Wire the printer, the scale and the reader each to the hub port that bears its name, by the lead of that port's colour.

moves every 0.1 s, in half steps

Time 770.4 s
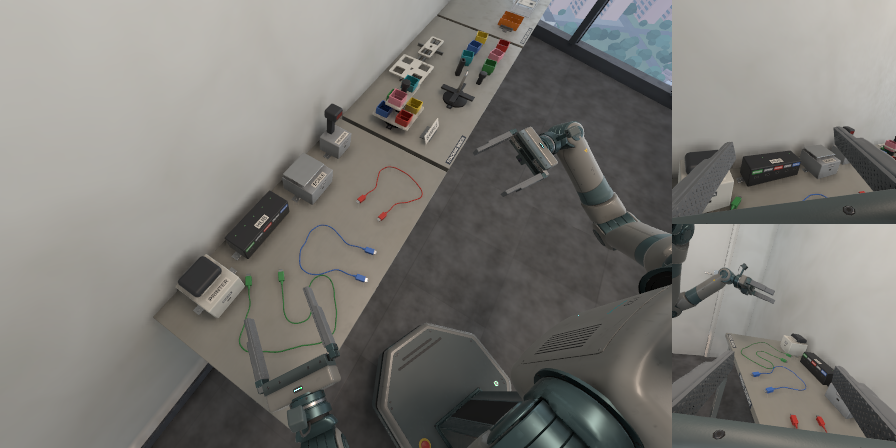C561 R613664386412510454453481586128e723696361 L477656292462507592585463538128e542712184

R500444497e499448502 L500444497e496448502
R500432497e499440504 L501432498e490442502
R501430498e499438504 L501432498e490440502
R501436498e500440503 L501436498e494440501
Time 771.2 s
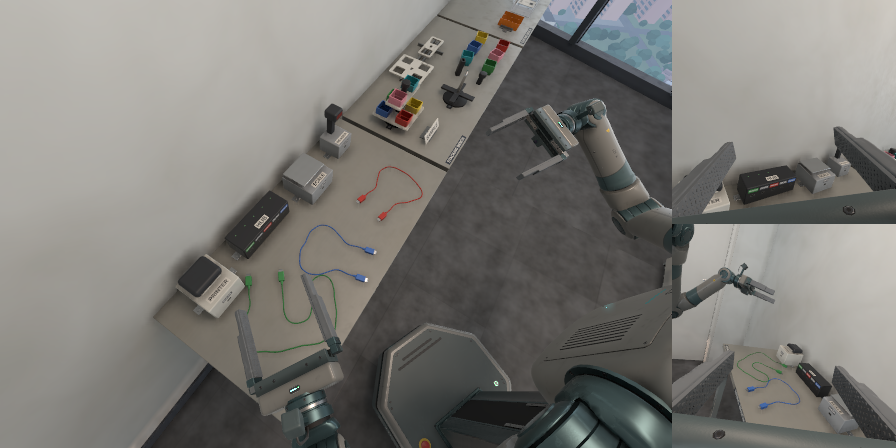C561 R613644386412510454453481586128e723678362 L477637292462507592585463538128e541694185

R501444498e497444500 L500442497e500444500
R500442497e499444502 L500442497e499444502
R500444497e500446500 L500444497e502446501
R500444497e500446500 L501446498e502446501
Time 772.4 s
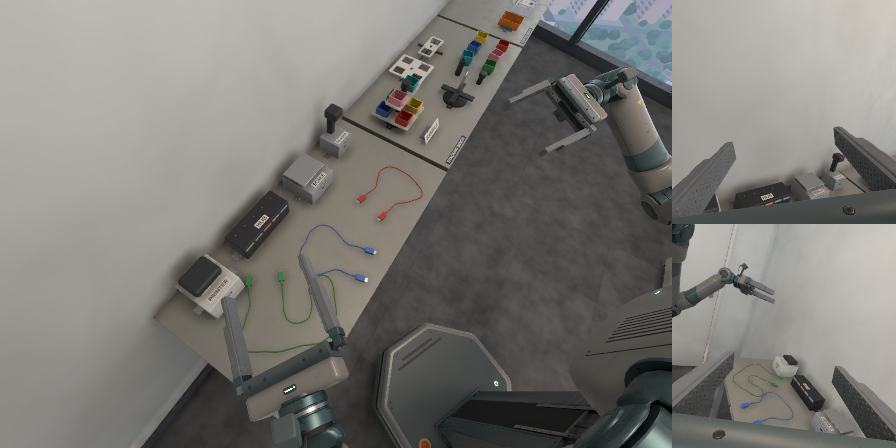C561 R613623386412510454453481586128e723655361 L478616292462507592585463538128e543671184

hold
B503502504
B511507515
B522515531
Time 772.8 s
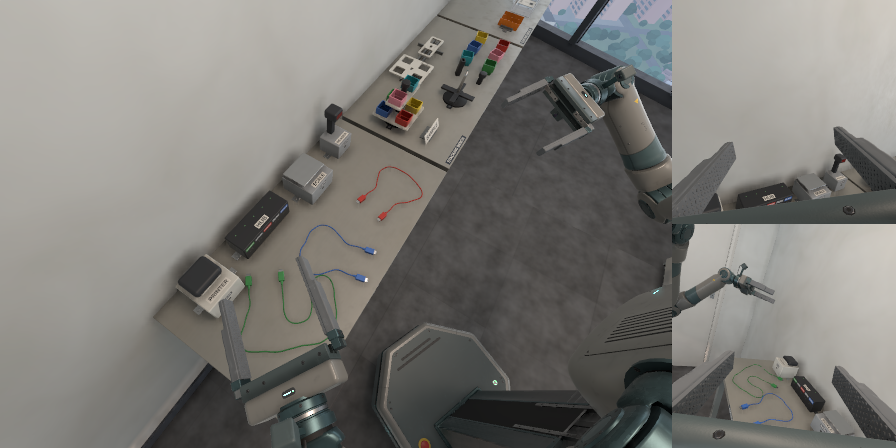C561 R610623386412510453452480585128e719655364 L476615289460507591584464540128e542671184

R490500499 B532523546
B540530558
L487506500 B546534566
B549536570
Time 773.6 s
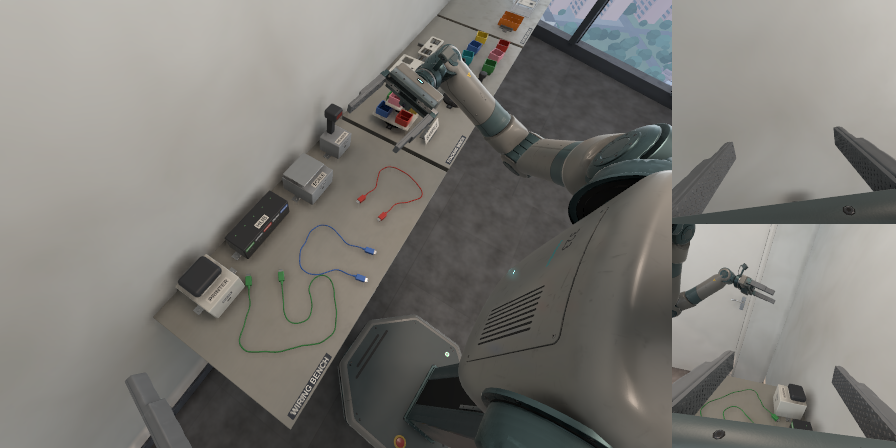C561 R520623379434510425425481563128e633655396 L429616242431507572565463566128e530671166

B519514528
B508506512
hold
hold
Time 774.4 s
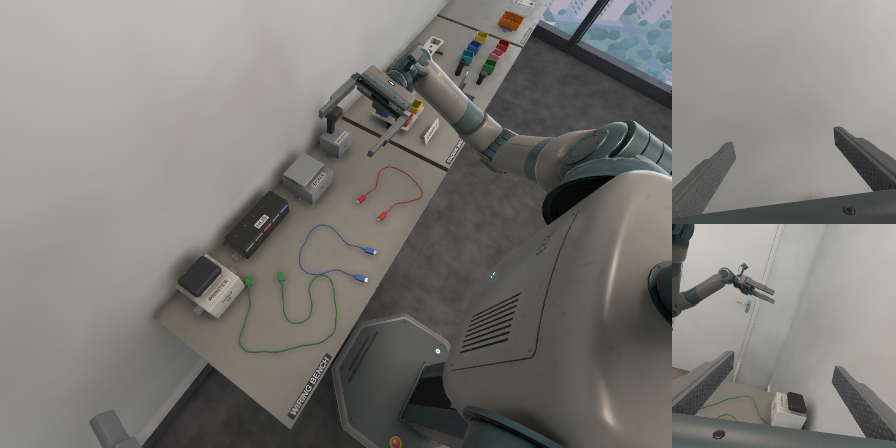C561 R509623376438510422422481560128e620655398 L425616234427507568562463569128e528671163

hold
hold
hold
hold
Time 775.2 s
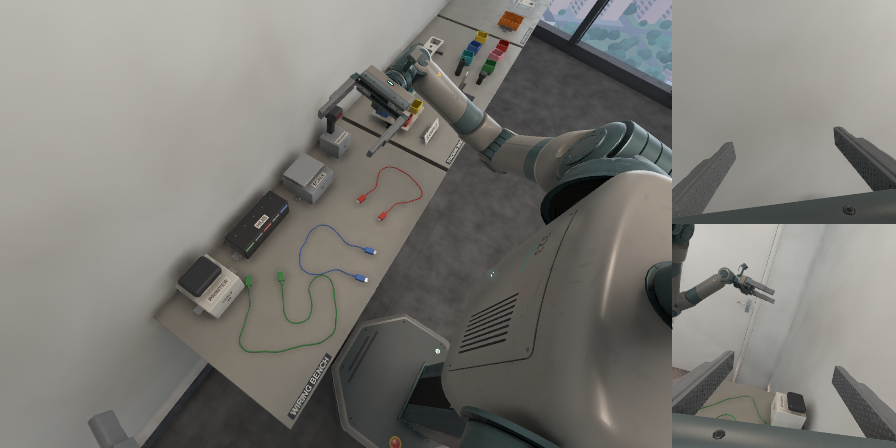C561 R509623376438510422422481560128e620655398 L425616234427507568562463569128e528671163

L510492516508508499500
L514486527514512499500e497502503
L519482537520514498500e497502503
L524476543525518498500e499504504
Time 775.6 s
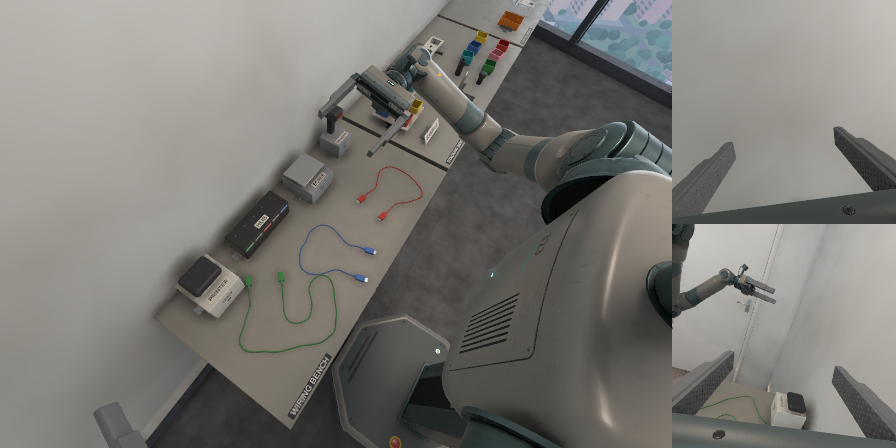C561 R510623376438510422422481560128e620655398 L426614238431503573565459563128e528671163

L527470549531522497500e499506507
L532462553538526495500e499506510
L533456551545526493500e498506512
L533452548550528490500e500508513
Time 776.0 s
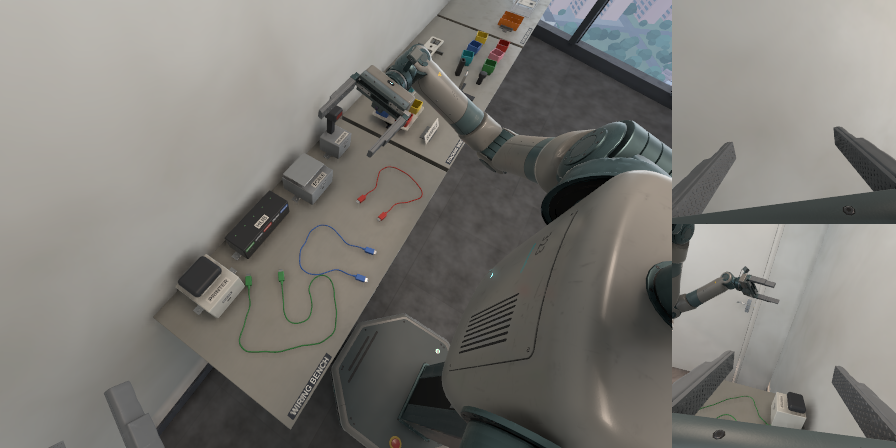C561 R510623376438510422422481560128e620655398 L431609247441489580571446545128e528672165

L529448543556528486500e498508514
L524446533561526483500e498508514
L515446523566524477500e500510516
L503452513568522471500e499512517
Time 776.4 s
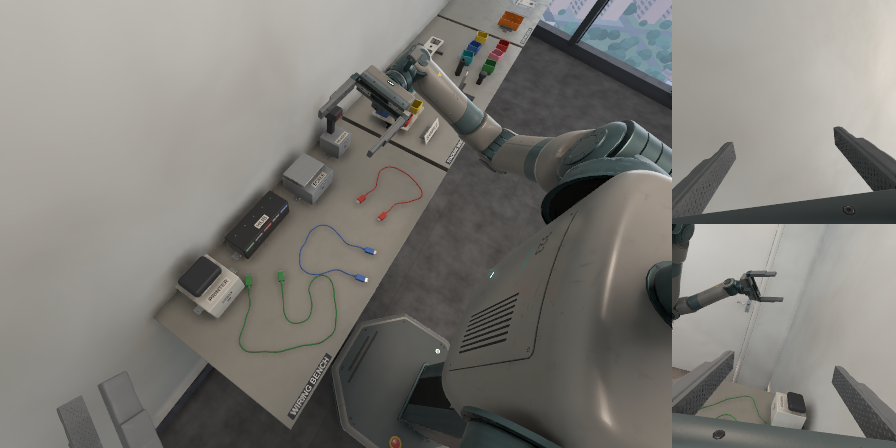C561 R510623376438510422422481560128e620655398 L435601253452467581570430513128e528673167

L487462503571520465500e497512519
L471478494571516458500e499512520
L455498488571514450500e501512521
L441522487567512441500e501512521
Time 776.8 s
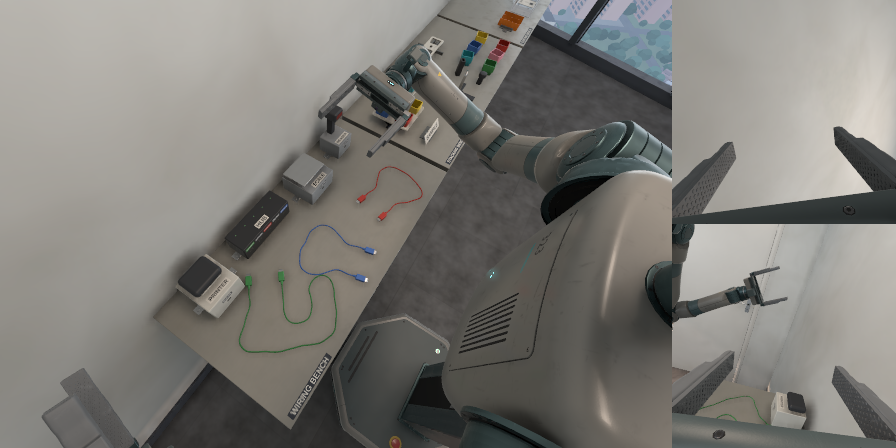C561 R510623376438510422422481560128e620655398 L431596253450447569552418476128e528675170

L430550491564510433500e501510521
L420580499559508427500
L419610510553506421500e497510519
L423638524546504416500
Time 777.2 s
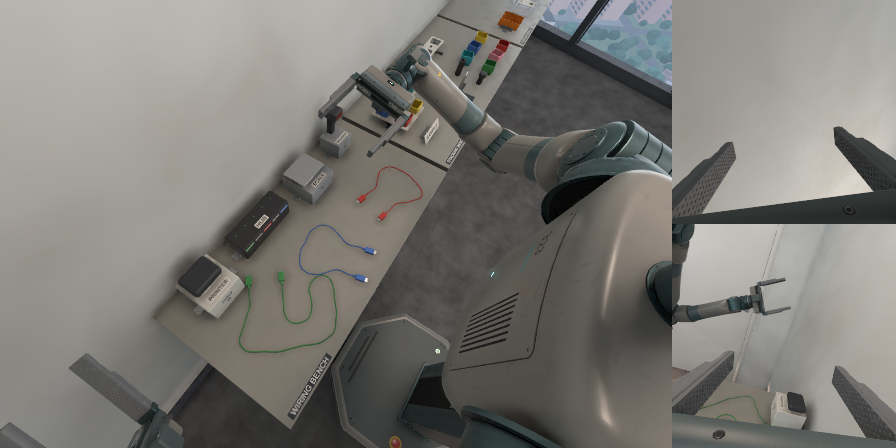C561 R510623376438510422422481560128e620655398 L419606253432449553517419444128e528677174

L433668543537506411500e493508518
L449692561528508407500e492506516
L471708575521510406500e487504515
L498718587513512407500e486504514
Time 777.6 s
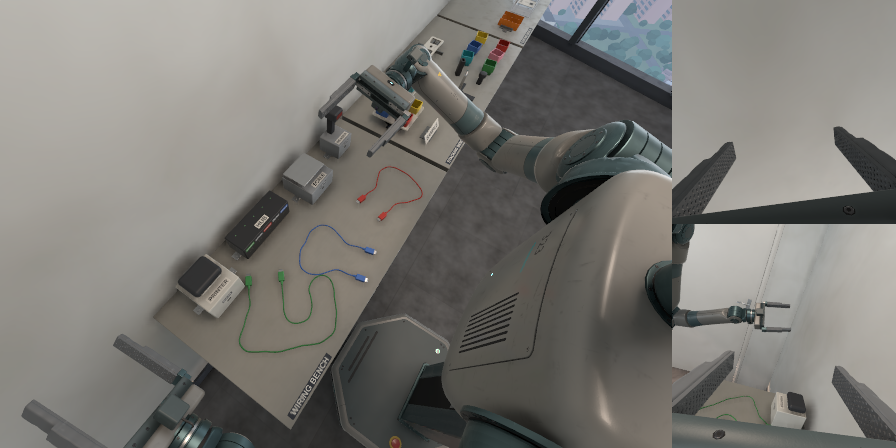C561 R510623376438510422422481560128e620655398 L409635261415478549477433430128e528679178

L524722596504516407500e483504514
L553716599499520411500e480504515
L577708598492522415500e478504513
L599692593489526420500e478502513
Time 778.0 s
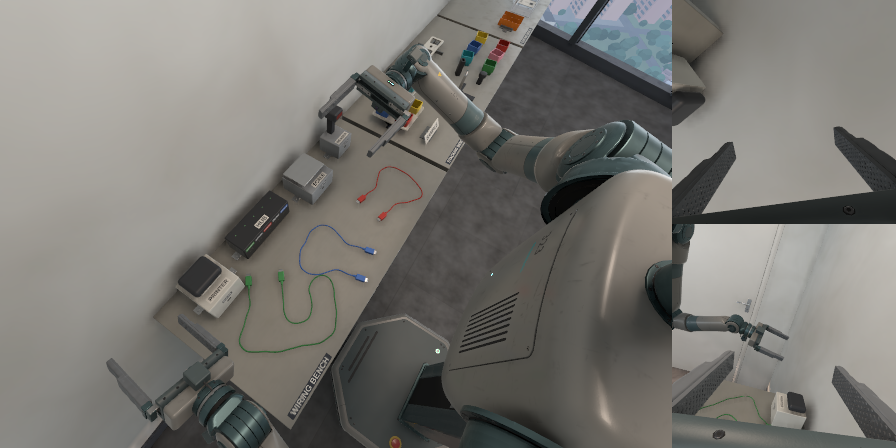C561 R510623376438510422422481560128e620655398 L415671278420520556441455432128e526680181

L614674585486528426500e478502513
L623652574484528432500e480502512
L626632564485528440500e478502510
L622610550485526446500e480500509
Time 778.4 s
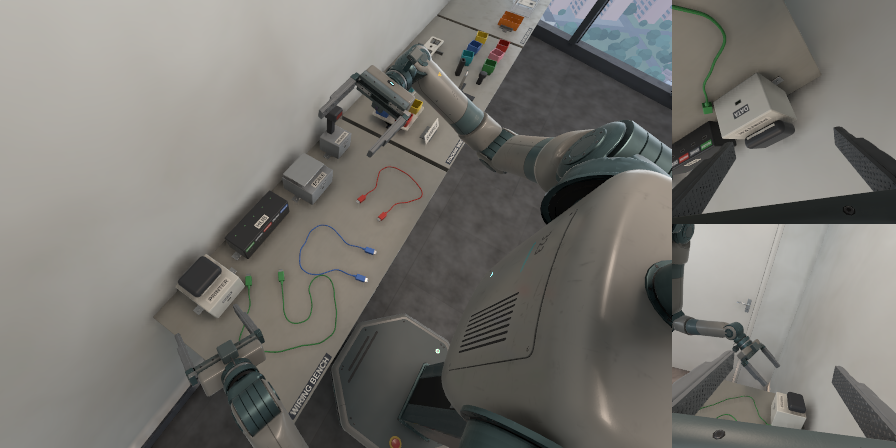C561 R510623376438510422422481560128e620655398 L434698291443552564419478446128e524681183

L613590539486526454500e482500509
L599570528488522461500
L584554521490518471500
L565538513492514478500
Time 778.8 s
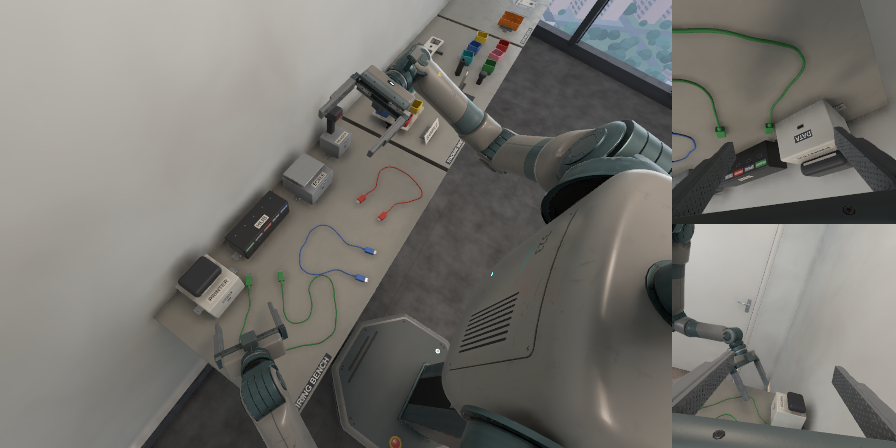C561 R510623376438510422422481560128e620655398 L451712297465567565410495457128e523681184

L543522507494510485500
L524510502
hold
hold
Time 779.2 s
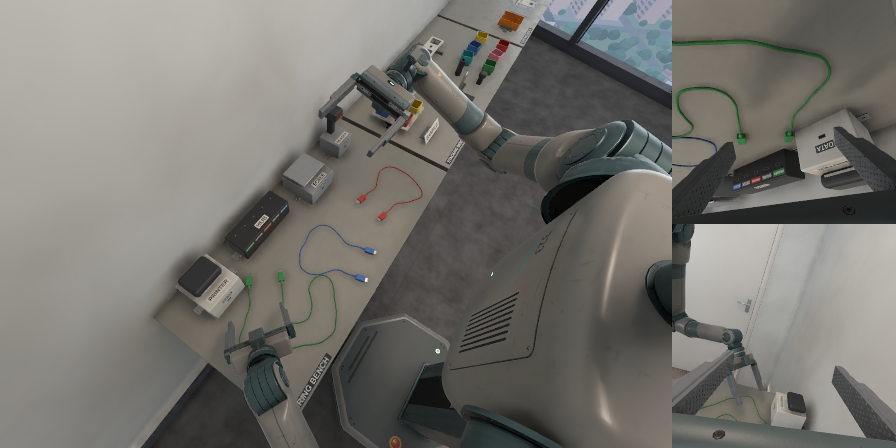C561 R510623376438510422422481560128e620655398 L456715298473571565408500461128e521681184

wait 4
L500498497
hold
hold
L492502509500502500460
L484508523500506500460
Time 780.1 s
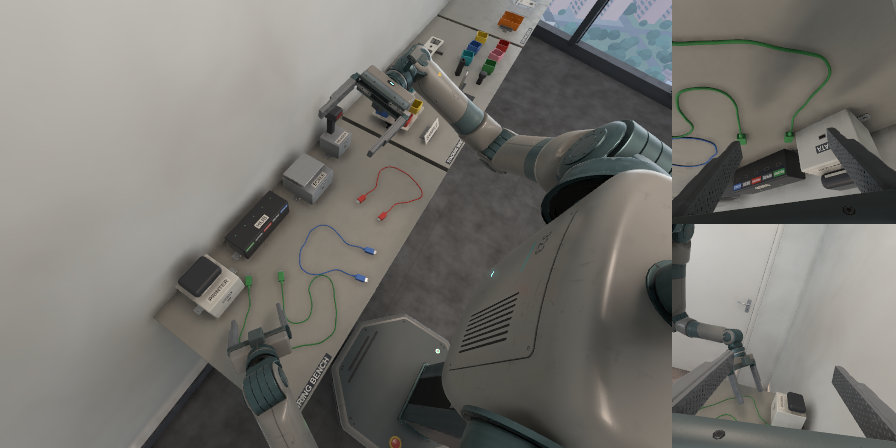C561 R510623376438510422422481560128e620655398 L456715299473571565408500462095e521681184

L471520541500510500460
L461534553500516500460e442504545
L457546561500516500460
L460554560502516501466
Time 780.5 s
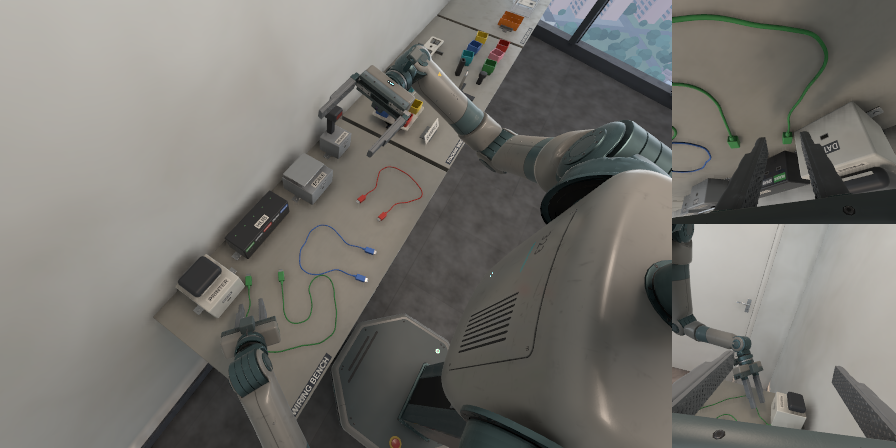C561 R510623376438510422422481560128e620655398 L449721308478571567405500470028e513681191

L469556552
L477550540
L484540528500502500500
L490528518
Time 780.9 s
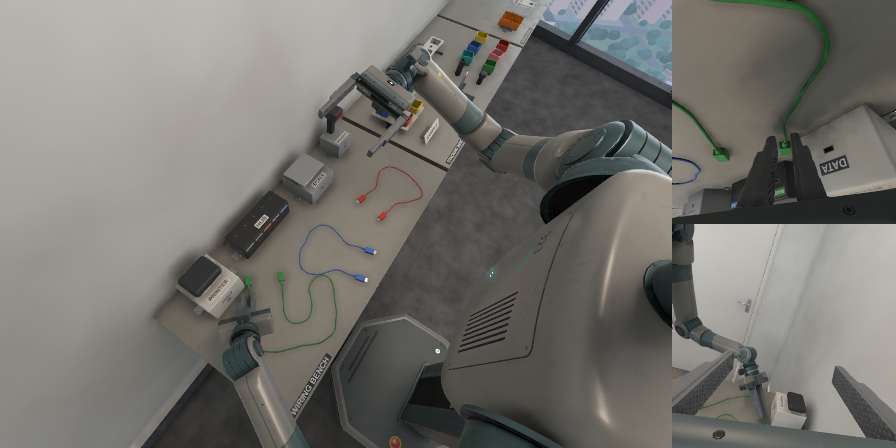C561 R510623376438510422422481560128e620655398 L446729314481571568404500473018e507682198

hold
hold
L500500500
L501498498500500500482
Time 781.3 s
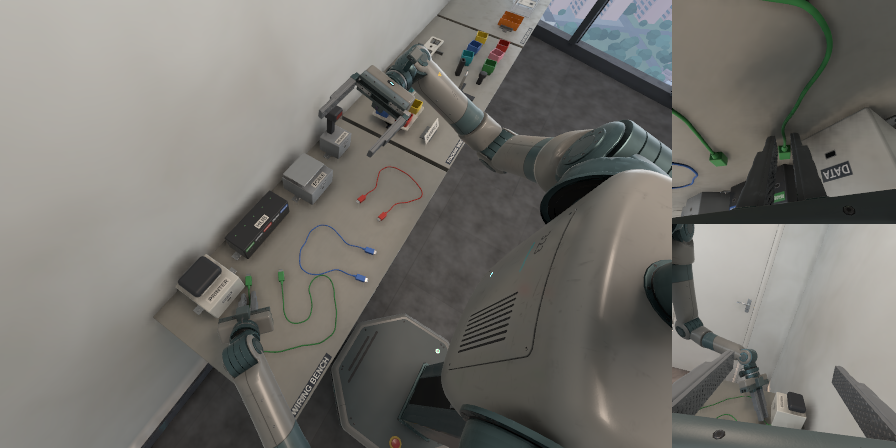C561 R510623376438510422422481560128e620655398 L445730315481571568404500473018e507682200

hold
hold
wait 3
L509498489
L519496480
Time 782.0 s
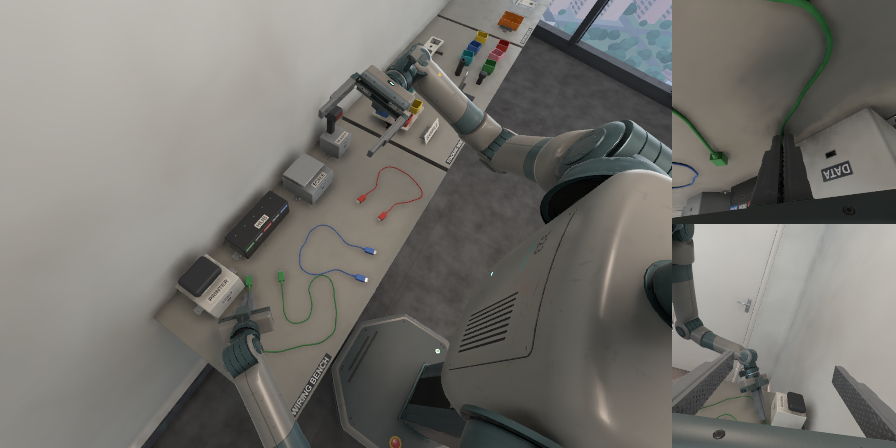C561 R510623376438510422422481560128e620655398 L445730315481571568404500473002e507682199

L534496466
L542496456
L540500458
L533500467503500500513
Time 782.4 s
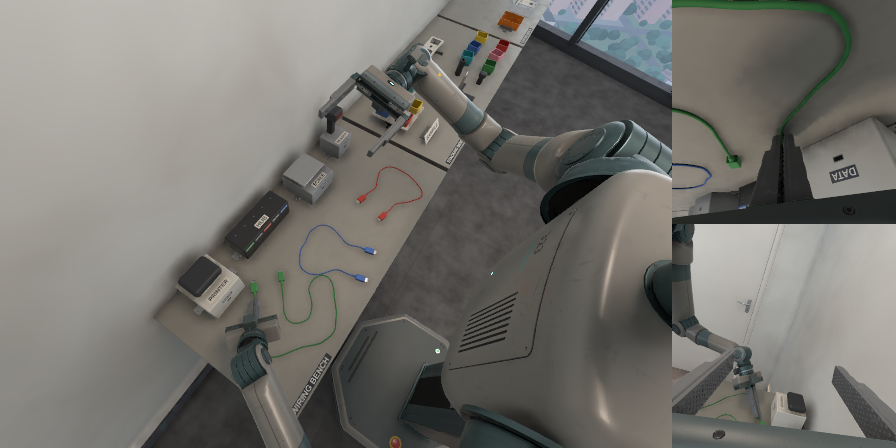C561 R510623376438510422422481560128e620655398 L451730309481571568404500473002e512682193

hold
L509500489
L504498495500500500500
hold
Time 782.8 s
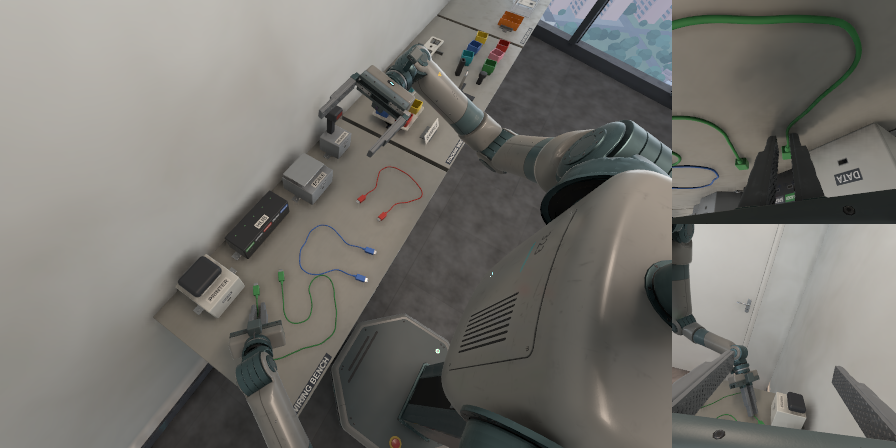C561 R510623376438510422422481560128e620655398 L453730307481570568404500473015e514681190

L501498498
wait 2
L500490500500500500515
L499478502
L496462515500504500500
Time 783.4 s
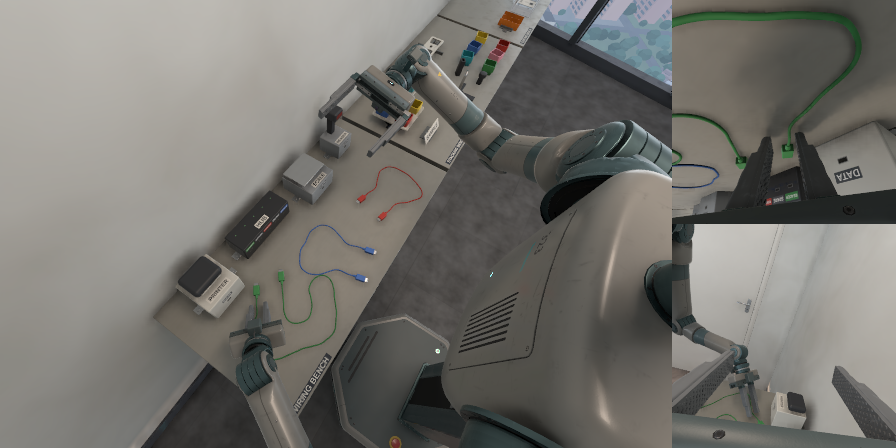C561 R510623376438510422422481560128e620655398 L453729307481571568404500473030e513681190

L491452529500508500500
L487458544500514500500
L486470551500516500500e447496545
L488484545500514500500
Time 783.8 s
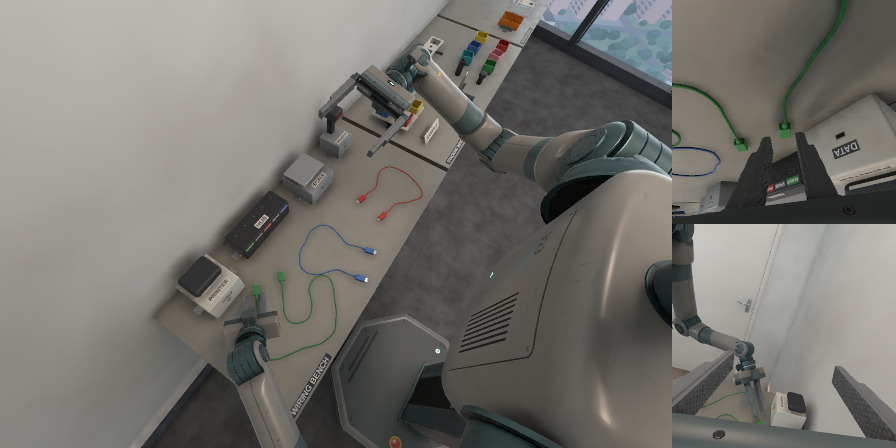C561 R510623376438510422422481560128e620655398 L452723313485571569402500479030e506681195

L492490535500510500500
hold
L499496507
hold
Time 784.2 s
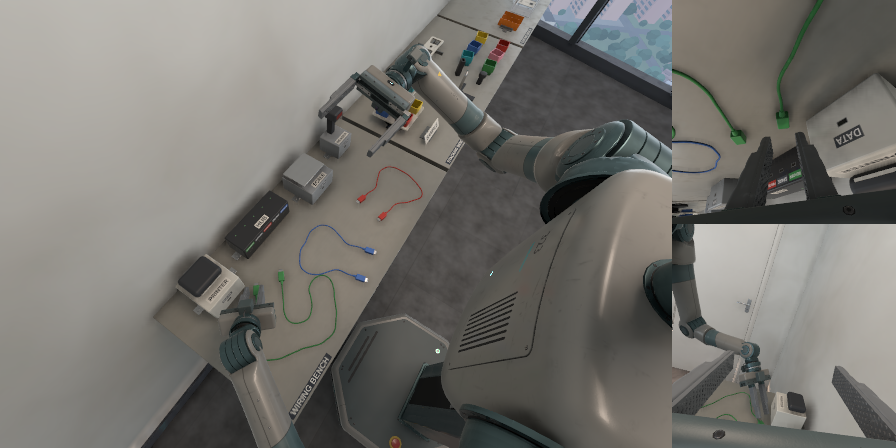C561 R510623376438510422422481560128e620655398 L450722318488571569401500483030e503680199

hold
hold
L500506500500502500500
L499516504500504500500
L499528507500506500500
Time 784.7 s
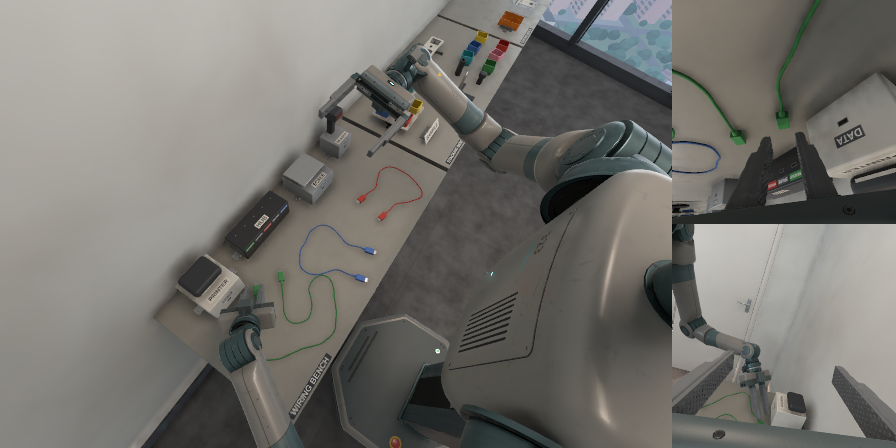C561 R510623376438510422422481560128e620655398 L450723319489571570401500484030e502680199

L497538510501508498500
L499536510
L498532509
L501520506
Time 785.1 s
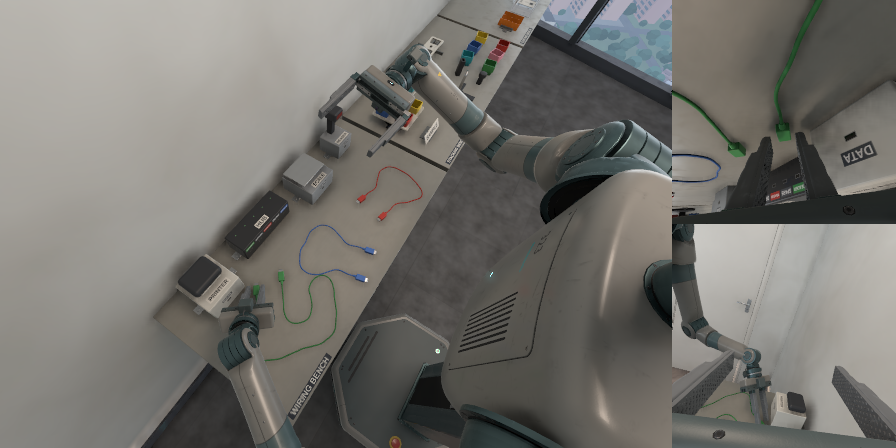C561 R510623376438510422422481560128e620655398 L450729320492571570401501487030e501680201

hold
L501502498
hold
L500500497500500500470
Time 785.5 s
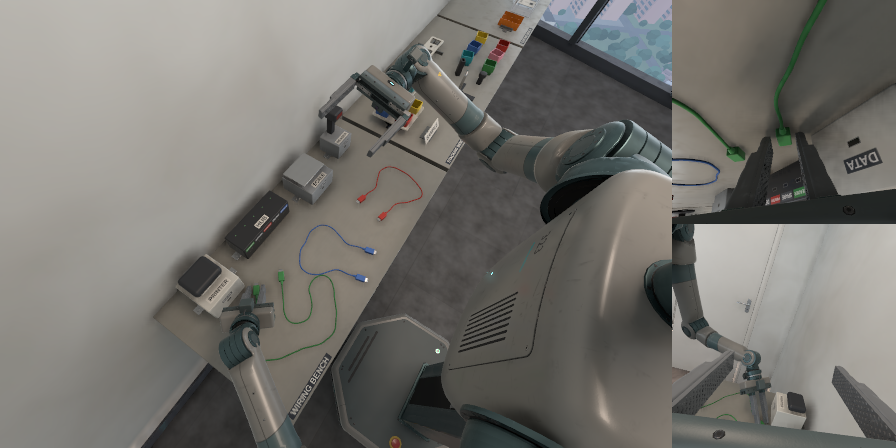C561 R510623376438510422422481560128e620655398 L450730321491571570401500487030e501680201

hold
hold
L501498498
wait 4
Le484492492
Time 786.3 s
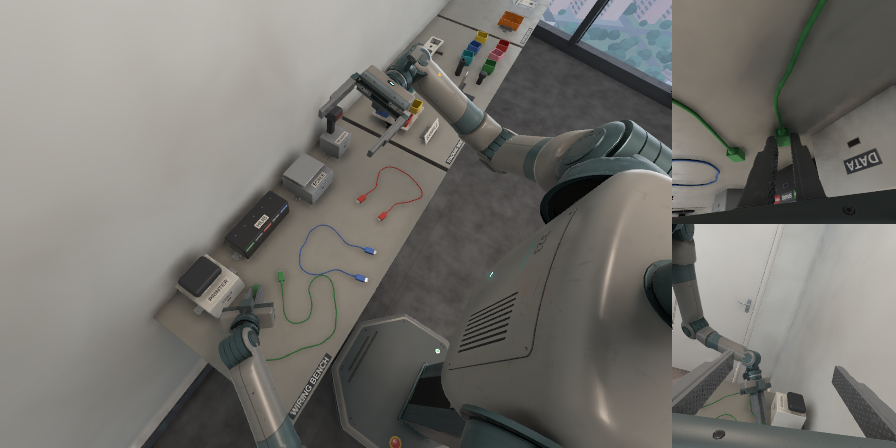C561 R510623376438510422422481560128e620655398 L450730321492571570401501487017e501680201

Le464482483
Le448472475
Le439466473
Le440466476
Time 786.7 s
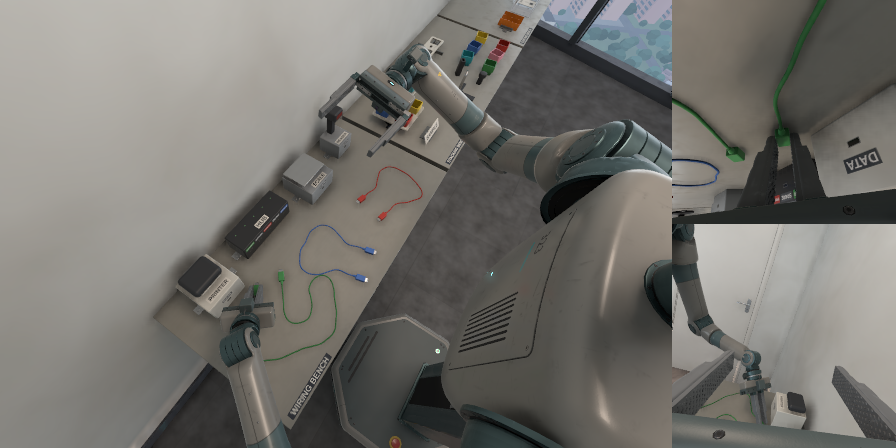C561 R510623376438510422422481560128e620655398 L450730321491571570401500487017e494677198

L501490496
L503478497500500500500
L506470499500494500500
L509468502500488500500
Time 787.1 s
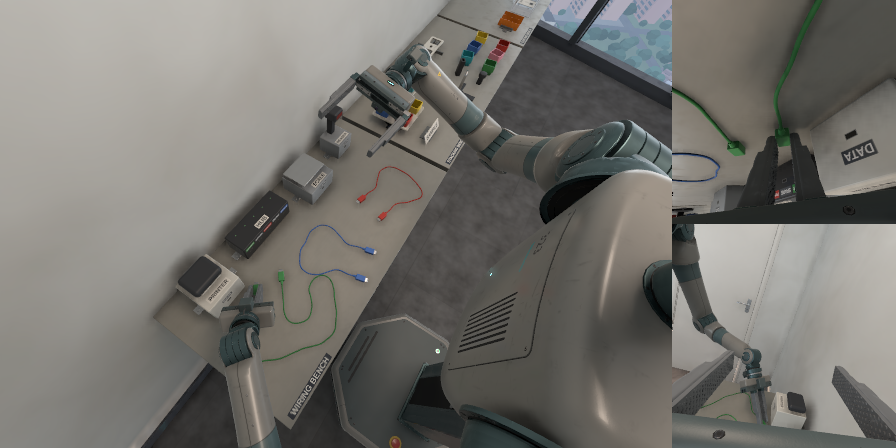C561 R510623376438510422422481560128e620655398 L450727321490571570401500486017e490674195

L512470510502476501500
L515472520502468501500
L517476533502460501500
L515478538500456500500
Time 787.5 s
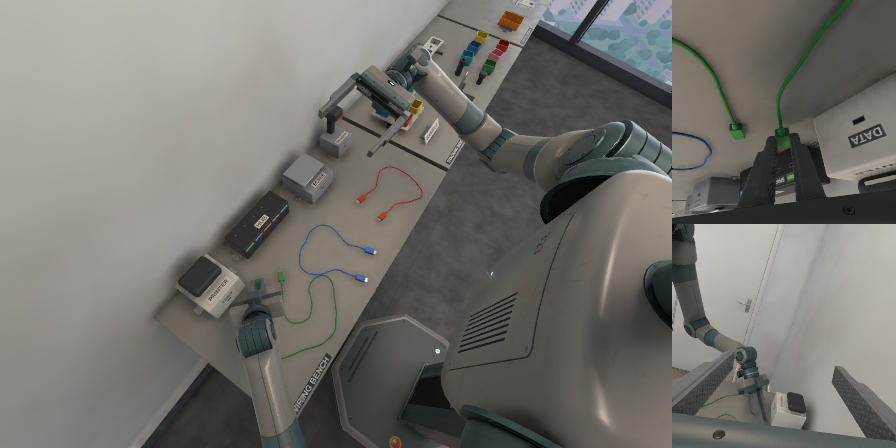C561 R510623376438510422422481560128e620655398 L453723325478570568405500469017e499679200

L513484544500452500500
L510488545499452502500
L508492546499452502500
L506494546500452503500
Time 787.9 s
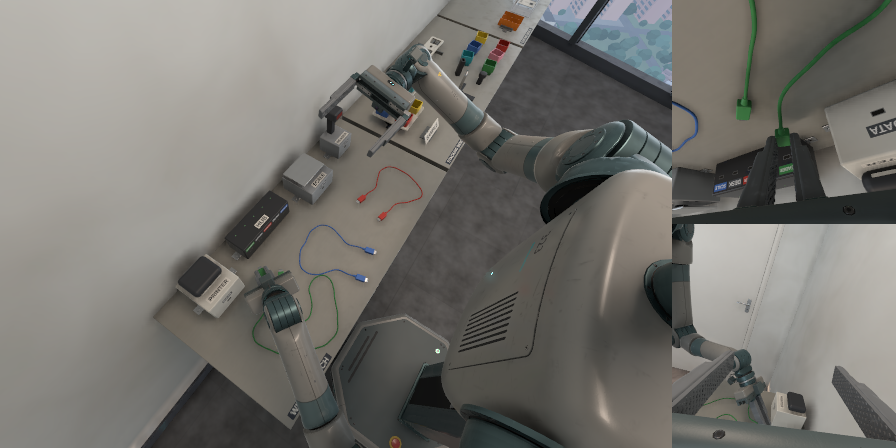C561 R510623376438510422422481560128e620655398 L454721332461571559416500445017e515686215

L503498547500452500500
L503502547500454500500e584504615
L497504544500454500500e561496608
L494506542499458502500e546490598
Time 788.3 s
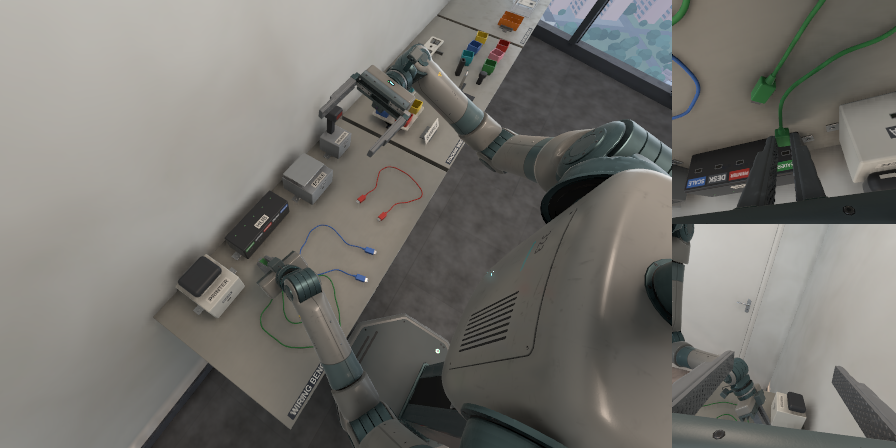C561 R510623376438510422422481560128e620655398 L454722340447571547434500425017e530688233

L490506534499464502500e527488580
L489506522502472501500e511490559
L491504511
hold
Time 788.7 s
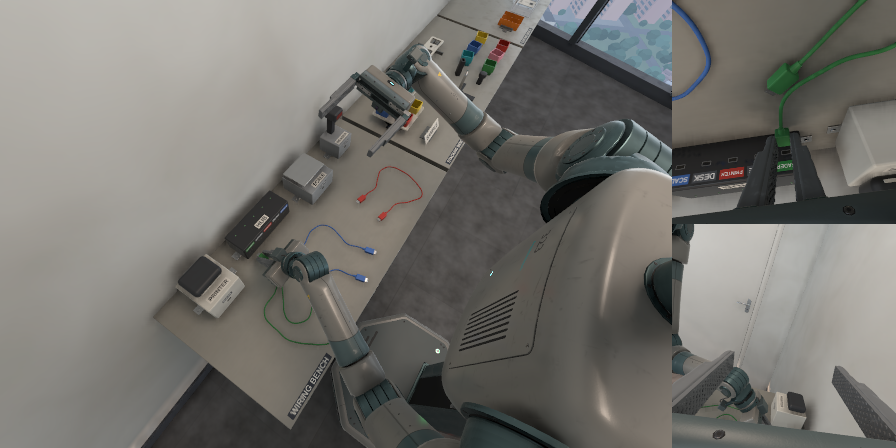C561 R510623376438510422422481560128e620655398 L452723344440570539446500416017e533686244

L497498500500498500500
hold
hold
hold
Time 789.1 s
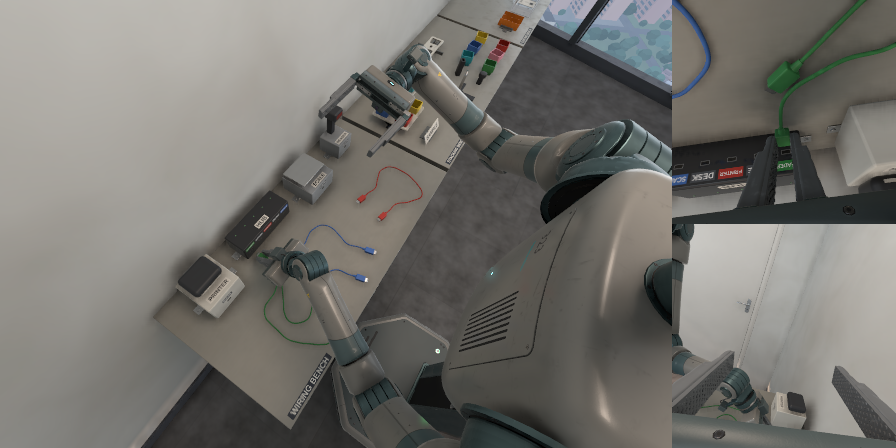C561 R510623376438510422422481560128e620655398 L452723345440571538446500416017e533686244

L495496503
L487494510501500498500
L481494513
L483496512
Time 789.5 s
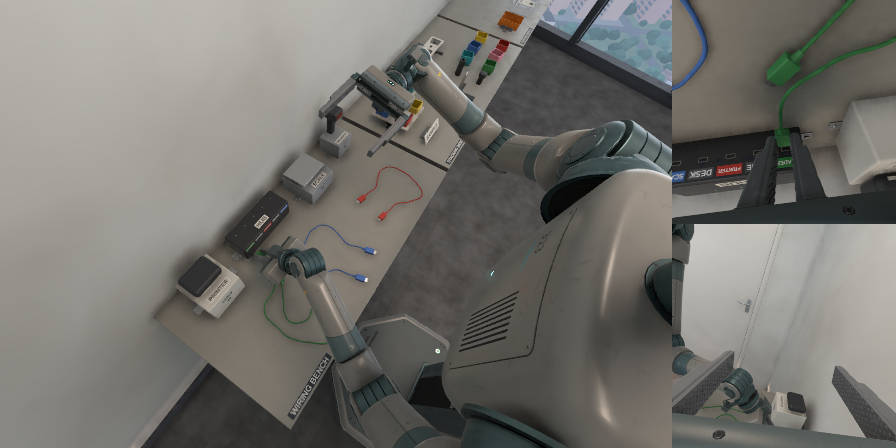C561 R510623376438510422422481560128e620655398 L450723346441571538446500416017e531686246

L484498510
L486498507
L486498507
L486498507
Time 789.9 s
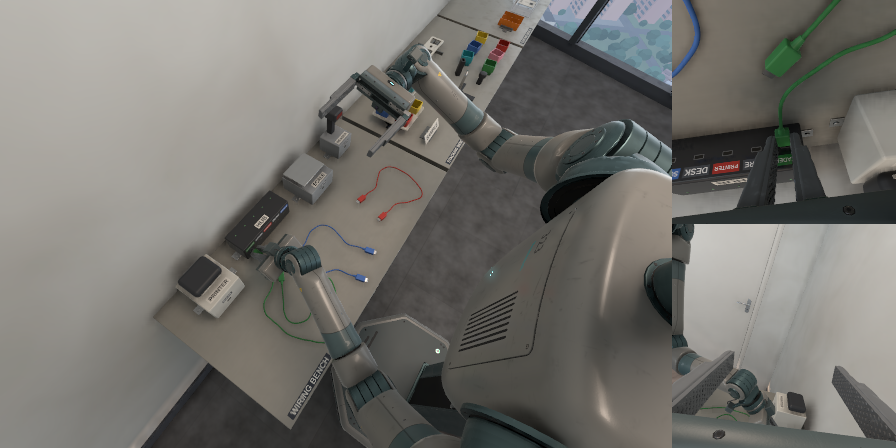C561 R510623376438510422422481560128e620655398 L448723348441571539446501416017e529685248

L482498509502500501500
L480498512503500503500
L476500514503500505500
L470500517505500507500
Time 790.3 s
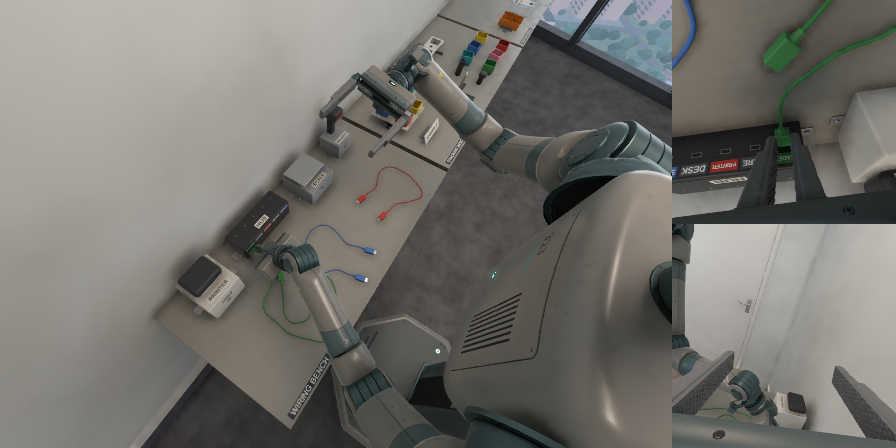C561 R510623375438510422422481560128e620655398 L446723349441571538446501416017e528685249

L472500515505500507500
hold
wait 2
L486498507503500503500
L493498502
